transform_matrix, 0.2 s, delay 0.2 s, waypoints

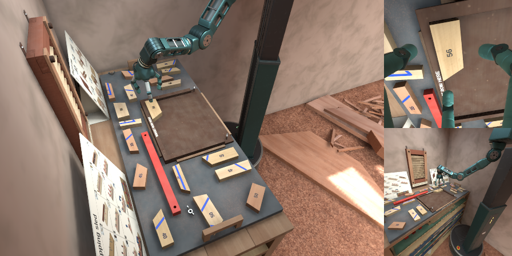R 463 365 144, -7 -1 -100, -98 21 7, 91, tips 0 -54 152, 47 27 153, -46 27 152. Base. Camera 199 1278 872, 5 -69 -72, -100 -7 1
matrix: -0.210 -0.975 -0.071 0.463 -0.977 0.212 -0.013 0.365 0.028 0.066 -0.997 0.144; gripper: 0.091; thumb: 0.000 -0.054 0.152; index: 0.047 0.027 0.153; middle: -0.046 0.027 0.152
base: 0.000 0.000 0.000

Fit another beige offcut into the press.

matrix: 0.284 -0.958 -0.041 0.560 -0.959 -0.284 -0.012 0.383 0.000 0.043 -0.999 0.202; gripper: 0.092; thumb: 0.000 -0.055 0.152; middle: -0.047 0.027 0.152
base: 0.000 0.000 0.001
